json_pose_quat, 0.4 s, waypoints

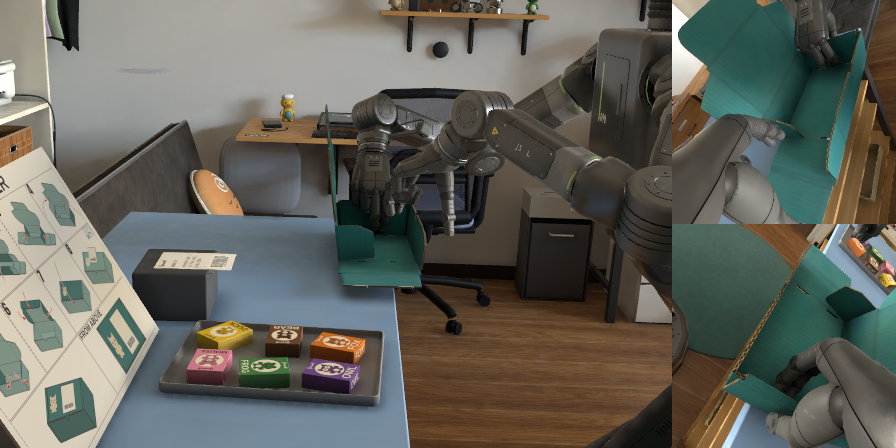R 472 -114 891, -1 -12 -99, 1 99 -12, 14, tips 14 29 125, 23 57 124, 6 59 124, -10 43 53, -22 42 51. L 412 180 983, 5 -6 -100, -70 71 -8, 96, tips 15 12 123, 23 -106 124, 7 -106 125, -10 -40 67, -21 -39 60. Base. Camera 517 1486 1341, 2 -96 -27, -100 -3 3
{"right": {"position": [0.472, -0.114, 0.891], "rotation": [0.006, -0.005, -0.998, 0.061], "gripper": 0.014, "thumb": [0.014, 0.029, 0.125], "index": [0.023, 0.057, 0.124], "middle": [0.006, 0.059, 0.124], "ring": [-0.010, 0.043, 0.053], "little": [-0.022, 0.042, 0.051]}, "left": {"position": [0.412, 0.180, 0.983], "rotation": [0.013, -0.381, 0.924, -0.038], "gripper": 0.096, "thumb": [0.015, 0.012, 0.123], "index": [0.023, -0.106, 0.124], "middle": [0.007, -0.106, 0.125], "ring": [-0.010, -0.040, 0.067], "little": [-0.021, -0.039, 0.060]}, "base": [0.000, 0.000, 0.000]}

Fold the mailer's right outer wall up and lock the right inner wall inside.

{"right": {"position": [0.471, -0.111, 0.901], "rotation": [0.007, -0.006, -1.000, 0.019], "gripper": 0.016, "thumb": [0.015, 0.030, 0.124], "index": [0.023, 0.059, 0.124], "middle": [0.006, 0.061, 0.123], "ring": [-0.010, 0.043, 0.054]}, "left": {"thumb": [0.015, 0.013, 0.123], "index": [0.023, -0.105, 0.124], "middle": [0.006, -0.106, 0.125], "ring": [-0.010, -0.040, 0.066]}}
